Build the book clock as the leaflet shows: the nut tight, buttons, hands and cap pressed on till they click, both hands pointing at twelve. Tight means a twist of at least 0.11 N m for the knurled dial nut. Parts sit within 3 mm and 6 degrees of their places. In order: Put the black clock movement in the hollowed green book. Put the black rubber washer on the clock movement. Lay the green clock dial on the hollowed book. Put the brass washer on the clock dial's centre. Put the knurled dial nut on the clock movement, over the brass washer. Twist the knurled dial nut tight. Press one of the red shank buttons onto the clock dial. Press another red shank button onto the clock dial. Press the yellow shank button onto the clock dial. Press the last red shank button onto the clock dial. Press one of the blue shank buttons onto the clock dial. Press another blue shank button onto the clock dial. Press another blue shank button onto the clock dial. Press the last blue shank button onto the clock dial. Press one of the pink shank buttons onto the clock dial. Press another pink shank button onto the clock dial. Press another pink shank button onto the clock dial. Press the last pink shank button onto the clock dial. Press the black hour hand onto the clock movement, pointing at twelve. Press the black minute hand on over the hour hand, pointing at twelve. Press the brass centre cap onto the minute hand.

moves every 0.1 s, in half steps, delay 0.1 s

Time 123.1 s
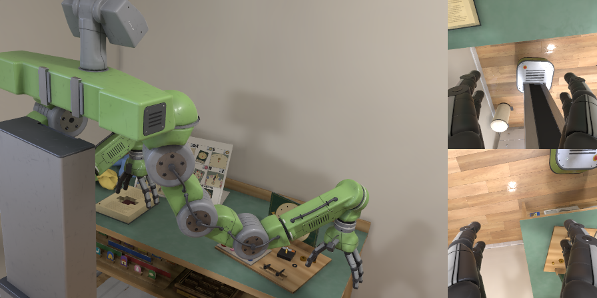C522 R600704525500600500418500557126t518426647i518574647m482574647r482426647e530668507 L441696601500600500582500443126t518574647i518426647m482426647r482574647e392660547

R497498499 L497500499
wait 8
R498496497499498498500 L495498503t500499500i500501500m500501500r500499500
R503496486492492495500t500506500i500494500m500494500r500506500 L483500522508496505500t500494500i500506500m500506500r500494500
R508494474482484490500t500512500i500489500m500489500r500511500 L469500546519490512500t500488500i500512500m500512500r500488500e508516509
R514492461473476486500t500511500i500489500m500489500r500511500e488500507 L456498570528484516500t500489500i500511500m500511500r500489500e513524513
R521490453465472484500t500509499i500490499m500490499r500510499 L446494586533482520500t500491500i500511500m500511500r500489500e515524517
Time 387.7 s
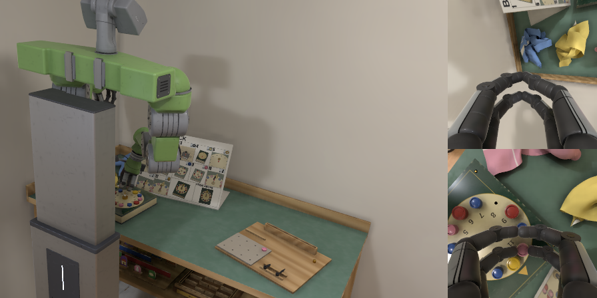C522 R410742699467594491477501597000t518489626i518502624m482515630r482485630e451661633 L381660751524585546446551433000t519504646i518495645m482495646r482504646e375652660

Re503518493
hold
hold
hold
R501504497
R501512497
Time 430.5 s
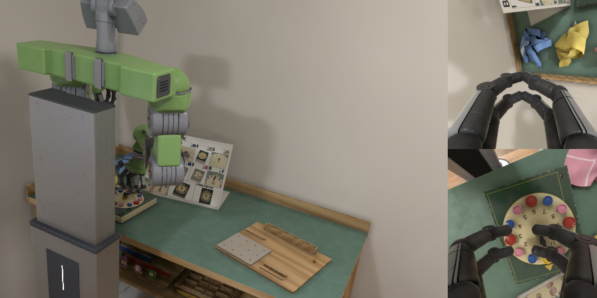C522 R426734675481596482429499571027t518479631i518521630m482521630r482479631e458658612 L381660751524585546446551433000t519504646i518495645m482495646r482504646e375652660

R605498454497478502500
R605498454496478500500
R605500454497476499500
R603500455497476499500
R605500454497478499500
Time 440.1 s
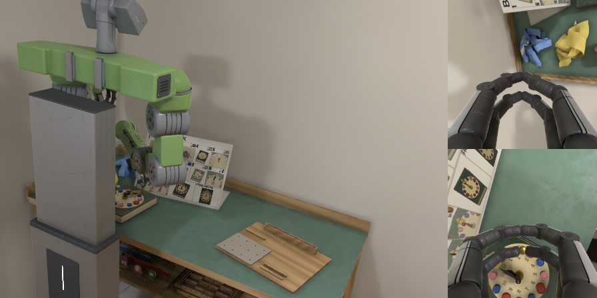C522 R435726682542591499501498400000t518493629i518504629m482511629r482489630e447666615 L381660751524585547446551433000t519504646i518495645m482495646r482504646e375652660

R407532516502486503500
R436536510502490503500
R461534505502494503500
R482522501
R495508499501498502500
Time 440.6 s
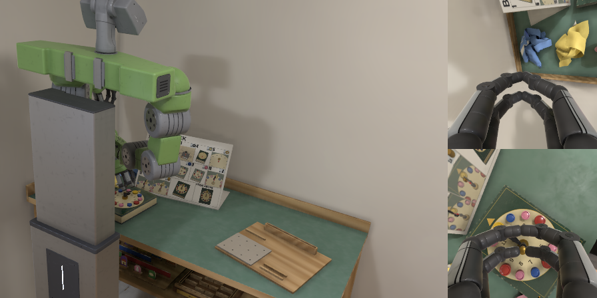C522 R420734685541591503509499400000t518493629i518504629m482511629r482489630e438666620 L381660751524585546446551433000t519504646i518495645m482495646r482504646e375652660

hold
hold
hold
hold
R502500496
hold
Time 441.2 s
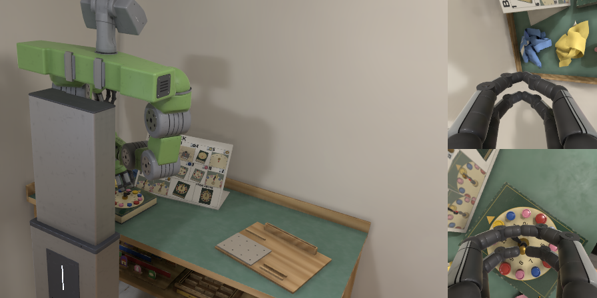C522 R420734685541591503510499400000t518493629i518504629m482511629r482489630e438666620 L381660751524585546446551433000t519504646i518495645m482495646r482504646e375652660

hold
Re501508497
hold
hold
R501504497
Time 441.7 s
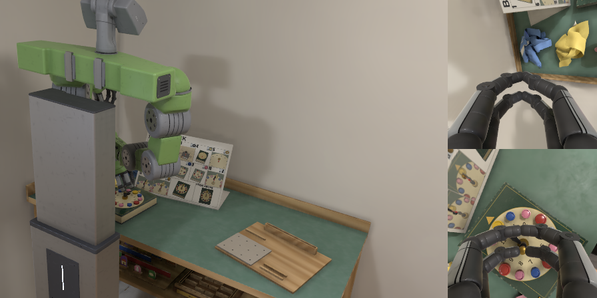C522 R420734685540591503510499400000t518493629i518504629m482511629r482489630e438667619 L381660751524585546446551433000t519504646i518495645m482495646r482504646e375652660

R502512496
R502514499
R502510499
R501506497
R501504497
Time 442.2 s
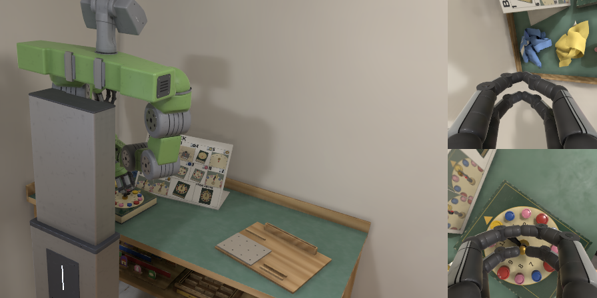C522 R420737685541591503510499400000t518493629i518504629m482511629r482489629e438668620 L381660751524585546446551433000t519504646i518495645m482495646r482504646e375652660

hold
hold
hold
R501498497
R501494497
R501494497
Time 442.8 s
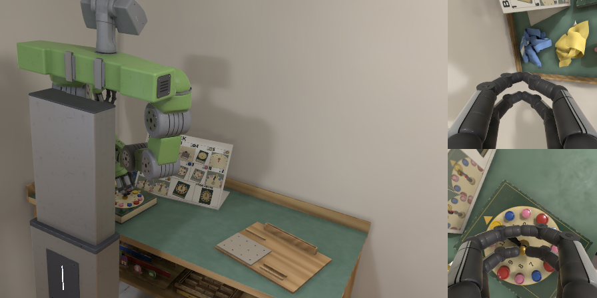C522 R420737685540591503510499400000t518493629i518504629m482511629r482489629e438668620 L381660751524585546446551433000t519504646i518495645m482495646r482504646e375652660

R500496496
R500500496
R501502497
R501504497
R501504497
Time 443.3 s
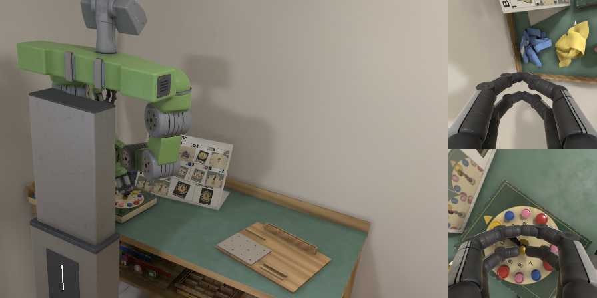C522 R420737684541591503510499400000t518493629i518504629m482511629r482489629e438668620 L381660751524585546446551433000t519504646i518495645m482495646r482504646e375652660

hold
hold
R502494499
R501490497
R502490499
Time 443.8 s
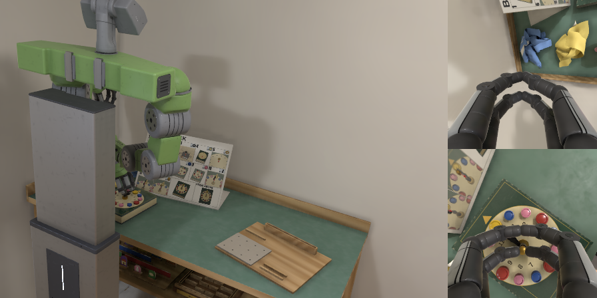C522 R420737684541591503510499400000t518493629i518504629m482511629r482489629e438668619 L381660751524585546446551433000t519504646i518495645m482495646r482504646e375652660

R503496498
R503502498
R502506496
hold
R501504497
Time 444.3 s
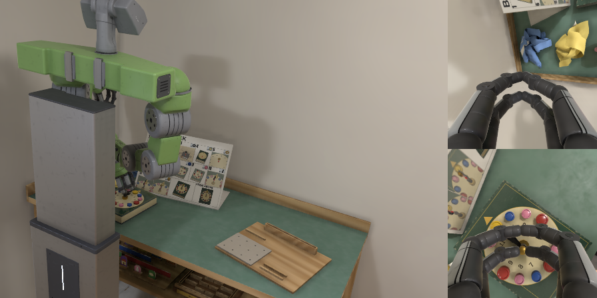C522 R420737685541591503510499400000t518493629i518504629m482511629r482489629e438668620 L381660751524585546446551433000t519504646i518495645m482495646r482504646e375652660

hold
hold
hold
R501498497
R501494497
R499492498
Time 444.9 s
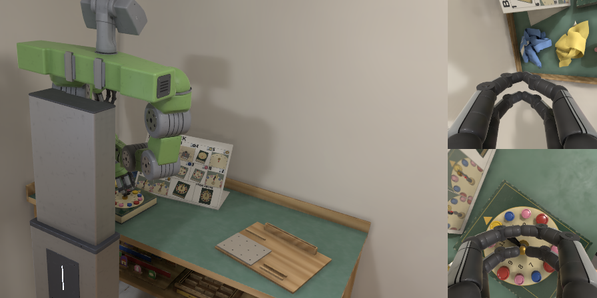C522 R420737685540591503510499400000t518493629i518504629m482511629r482489629e438668620 L381660751524585546446551433000t519504646i518495645m482495646r482504646e375652660

R496496498
R498500497
R501504497
R501504497
R501504497
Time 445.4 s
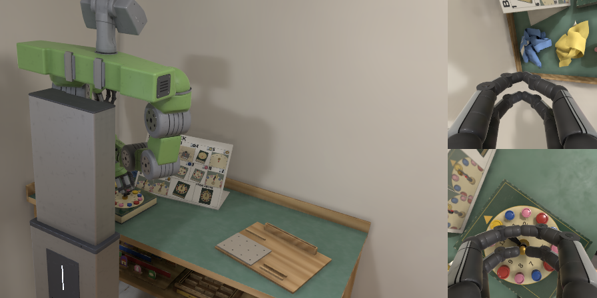C522 R420737685541591503510499400000t518493629i518504629m482511629r482489629e438668620 L381660751524585546446551433000t519504646i518495645m482495646r482504646e375652660

hold
hold
R501498497
R501494497
R502494496
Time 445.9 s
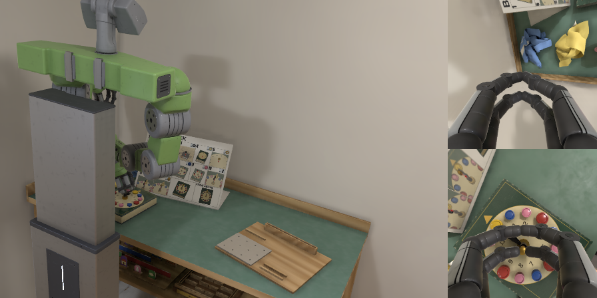C522 R420737685540591503510499400000t518493629i518504629m482511629r482489629e438668620 L381660751524585546446551433000t519504646i518495645m482495646r482504646e375652660

R504496495
R504500495
R502502496
R502504496
R501504497
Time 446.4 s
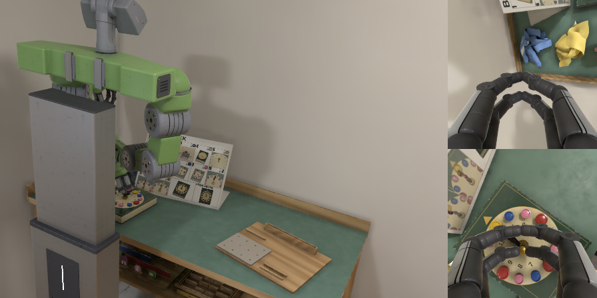C522 R420737684540591503510499400000t518493629i518504629m482511629r482489629e438668619 L381660751524585546446551433000t519504646i518495645m482495646r482504646e375652660

hold
R501502497
hold
hold
hold
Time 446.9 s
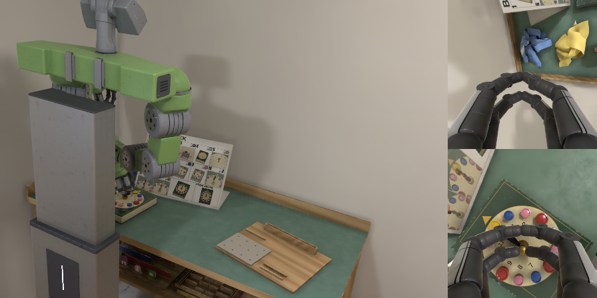C522 R420738684541591503510499400000t518493629i518504629m482511629r482489629e438668619 L381660751524585546446551433000t519504646i518495645m482495646r482504646e375652660

hold
R501508497
R501516497
R501514497
hold
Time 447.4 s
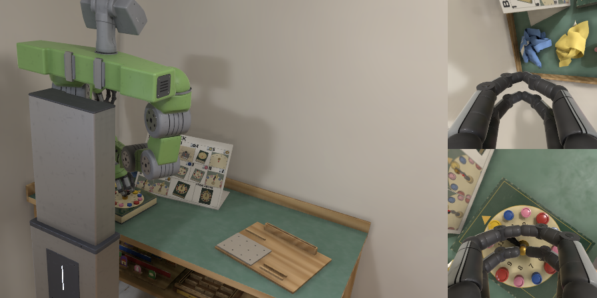C522 R420739684541591504510500400000t518493629i518504629m482512629r482489629e438668620 L381660751524585547446551433000t519504646i518495645m482495646r482504646e375652660

hold
hold
R502506496t500507496i500488492m500487494r500513494
R502502496t500493504i500505503m500500503r500498503
R502500496t500479508i500526509m500519509r500480509
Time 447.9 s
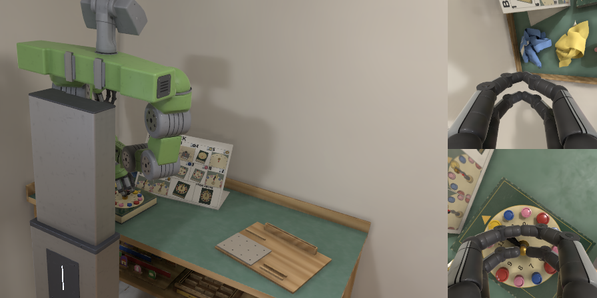C522 R420739684540592503510499400000t518492630i518504630m482512629r482489629e438669620 L381660751524585546446551433000t519504646i518495645m482495646r482504646e375652660

R502500496t500475509i500534509m500526510r500473510
R501494497t500477505m500524507r500476507
R501488497m500512502r500488502
R500468496
R501446497
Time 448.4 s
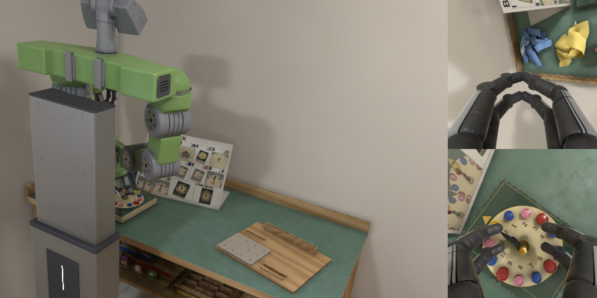C522 R420736684540591503510499400058t518463639i518537639m482538639r482462639e438668619 L381660751524585546446551433000t519504646i518495645m482495646r482504646e375652660

R501424497
R501410497
R501408497e498468501
R501416497e498466504
R501432497
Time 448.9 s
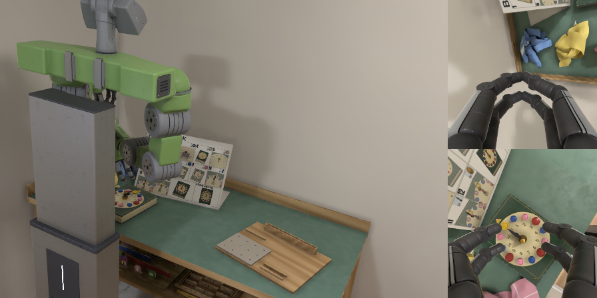C522 R420716684540592504510500400059t518462639i518538639m482538639r482462639e439662618 L381660751524585546446551433000t519504646i518495645m482495646r482504646e375652660

R502450499
R502474496
hold
R501498497
hold
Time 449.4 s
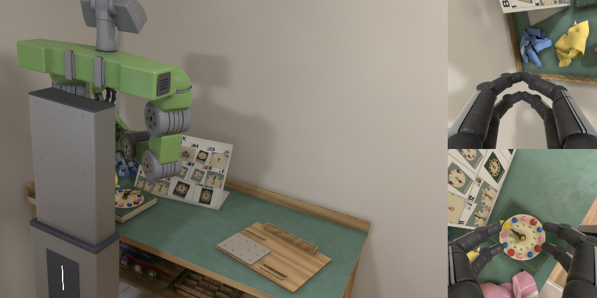C522 R420708684540591503510499400059t518462639i518538639m482538639r482462639e439656619 L381660751524585546446551433000t519504646i518495645m482495646r482504646e375651660

hold
hold
hold
hold
hold
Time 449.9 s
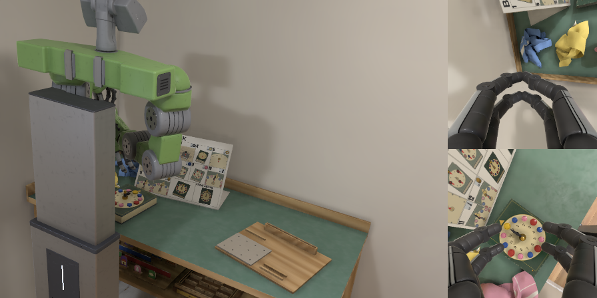C522 R420708684541591503510499400059t518462639i518538639m482538639r482462639e439656619 L381660751524585546446551433000t519504646i518495645m482495646r482504646e375651660

hold
hold
hold
hold
hold
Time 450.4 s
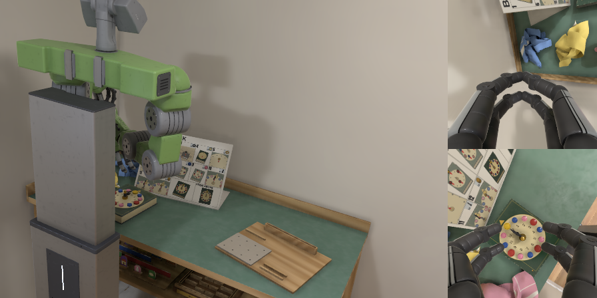C522 R420708684541591503510499400059t518462639i518538639m482538639r482462639e439656619 L381660751524585546446551433000t519504646i518495645m482495646r482504646e375651660

done
